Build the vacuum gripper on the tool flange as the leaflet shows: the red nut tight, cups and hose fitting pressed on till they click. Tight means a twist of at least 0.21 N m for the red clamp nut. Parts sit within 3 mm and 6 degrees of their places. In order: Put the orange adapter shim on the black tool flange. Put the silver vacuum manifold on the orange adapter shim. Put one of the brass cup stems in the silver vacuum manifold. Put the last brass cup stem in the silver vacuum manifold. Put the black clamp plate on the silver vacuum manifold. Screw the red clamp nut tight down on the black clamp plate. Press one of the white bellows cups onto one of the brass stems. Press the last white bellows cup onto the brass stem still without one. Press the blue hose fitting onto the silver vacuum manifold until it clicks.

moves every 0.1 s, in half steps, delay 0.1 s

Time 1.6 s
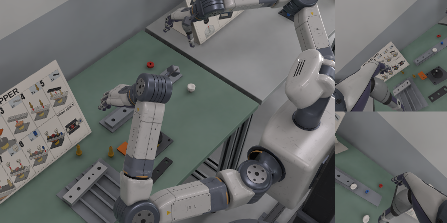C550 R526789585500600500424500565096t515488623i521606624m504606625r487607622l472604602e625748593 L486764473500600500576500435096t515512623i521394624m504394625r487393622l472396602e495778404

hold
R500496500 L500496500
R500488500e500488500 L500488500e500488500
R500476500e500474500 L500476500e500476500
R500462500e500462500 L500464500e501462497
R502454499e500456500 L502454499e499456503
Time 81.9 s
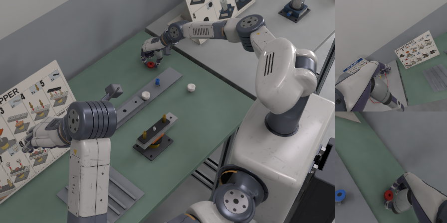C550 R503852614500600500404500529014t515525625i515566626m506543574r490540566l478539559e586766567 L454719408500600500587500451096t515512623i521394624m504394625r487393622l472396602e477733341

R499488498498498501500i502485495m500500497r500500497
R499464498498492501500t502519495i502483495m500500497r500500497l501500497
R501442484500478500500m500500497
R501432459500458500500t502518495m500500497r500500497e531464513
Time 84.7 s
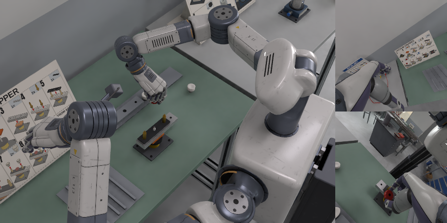C550 R506816532499600500591501458013t515527624i515565626m507545563r490543556l478542551e559752559 L454719408500600500587500451096t515512623i521394624m504394625r487393622l472396602e477733342

R503504419499432498500e444468461
R505530430500440500500
R502548452500452500500
R501552475499466498500
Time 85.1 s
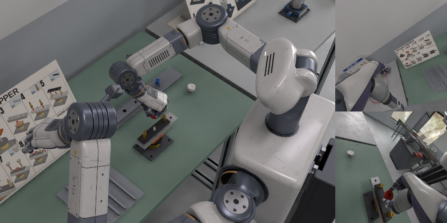C550 R507818517500600500600500503013t515527624i515565626m507545563r490543556l478542551e548747552 L454719407500600500587500451096t515512623i521394624m504394625r487393622l472396602e477733341

R501540493497480499500
hold
hold
R500500500
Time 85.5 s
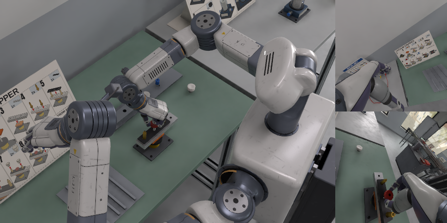C550 R507825515500600499599500516013t515527624i515565626m507545563r490543556l478542551e545751549 L454719408500600500587500451096t515512623i521394624m504394625r487393622l472396602e477733341

hold
hold
hold
R500502500503500501500
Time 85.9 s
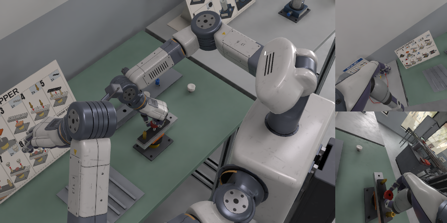C550 R507825515500600499599500516013t515527624i515565626m507545563r490543556l478542551e545751549 L454719408500600500587500451096t515512623i521394624m504394625r487393622l472396602e477733341

R501506497
R501518497502500499500
R500526500
R498520501
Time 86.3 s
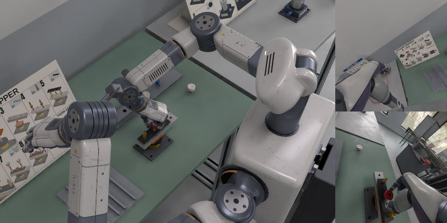C550 R507827515500600500599500516013t515527624i515565626m507545563r490543556l478542551e545752549 L454719408500600500587500451096t515512623i521394624m504394625r487393622l472396602e477733341

hold
hold
hold
hold
hold
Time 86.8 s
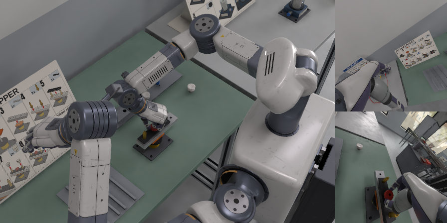C550 R507829515500600501599500516013t515527624i515566626m507545563r490543556l478542551e545753548 L454719408500600500587500451096t515512623i521394624m504394625r487393622l472396602e477733341

R500502500500546500500e513502511
R498502501501592502500
R498500501500616500500
R498502501500618500500e558514542
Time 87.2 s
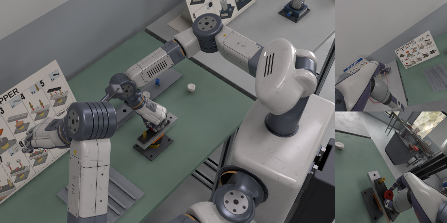C550 R507829515500600501597500476013t515527624i515566626m507545563r490543556l478542551e547754550 L454719408500600500587500451096t515512623i521394624m504394625r487393622l472396602e477733342

R498502501500618500500
R498500501501618502500e580502551
R500502500501618502500
R498502501499618503500e596496547
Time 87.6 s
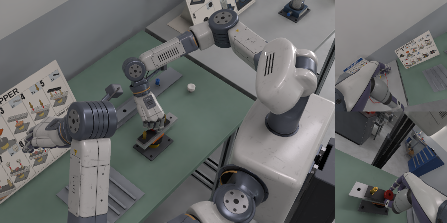C550 R507829515501600501547501412013t515527624i515566626m507545563r490543556l478542551e560756559 L454719408500600500587500451096t515512623i521394624m504394625r487393622l472396602e477733341

R498502501499616503500
R501500502498614501500
R500500500500602500500e574474525
R498502501501588502500e541450515
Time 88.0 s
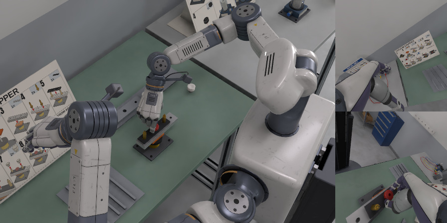C550 R507829515501600501478501403013t515527624i515566626m507545563r490543556l478542551e579755568 L454719408500600500587500451096t515512623i521394624m504394625r487393622l472396602e477733342

R498502501501578502500e514426509
R500500500501568502500
R500500500500558500500
R500502500499552498500
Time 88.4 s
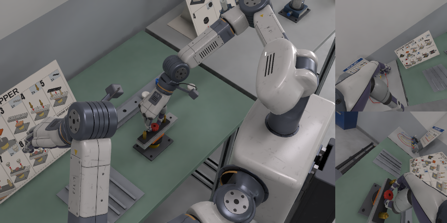C550 R507829515501600501426501433013t515527624i515565626m507545563r490543556l478542551e585743570 L454719408500600500587500451096t515512623i521394624m504394625r487393622l472396602e477733342

R500502500500552500500
R500502500500556500500
R500502500500568500500
R500502500500578500500
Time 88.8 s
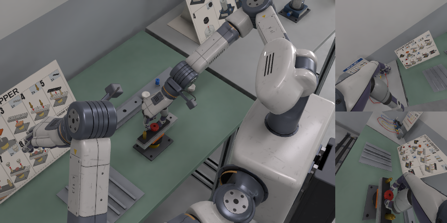C550 R507829515501600499406501466013t514527624i515565626m507545563r490543556l478542551e587745570 L454719408500600500587500451096t515512623i521394624m504394625r487393622l472396602e477733342

R498500501503590501500e486554494
R498500501502604499500
R498500501502616499500e426554475
R500502500502618499500
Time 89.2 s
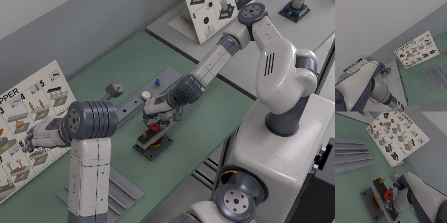C550 R507829515501600499405501531013t514527624i515565626m507545563r490543556l478542551e586756569 L454719408500600500587500451096t515512623i521394624m504394625r487393622l472396602e477733342

R500500500503620501500e402554454
R500500500502620499500
R500502500503618496500e405536443
R499502498503618496500e405502446
